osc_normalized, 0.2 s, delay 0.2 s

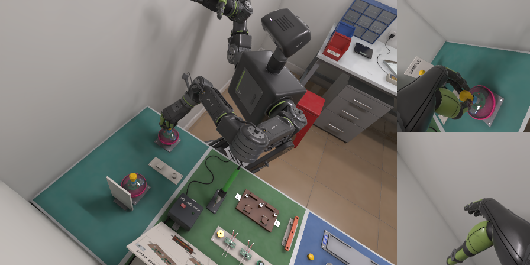R 340 -98 568, 71 70 5, 62 -65 43, 96, tips 15 -12 123, 21 106 124, 4 106 125, -13 107 122, -28 104 102. L 454 17 126, -1 1 -100, -100 -9 1, 16, tips 17 -33 123, 24 -64 125, 5 -64 124, -10 -40 63, -21 -39 56. Base. Camera 682 552 856, -36 -50 -79, -91 36 19

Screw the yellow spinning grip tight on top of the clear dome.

[0.002, 0.001, 0.000, 0.000, 0.000, 0.000, -1.00, 0.000, 0.000, 0.000, 0.000, 0.000, 0.000, 0.000, 0.000, 0.000, 0.000, 0.000, 0.000, 0.000, 0.000, 0.000, -0.004, -0.002, -0.003, -0.002, 0.012, -0.545, 0.98, -0.010, 0.032, 0.020, 0.003, -0.019, 0.012, 0.000, -0.020, 0.012, 0.000, 0.000, -0.010, -0.003, 0.001, -0.010, 0.000, 0.000, 0.000]
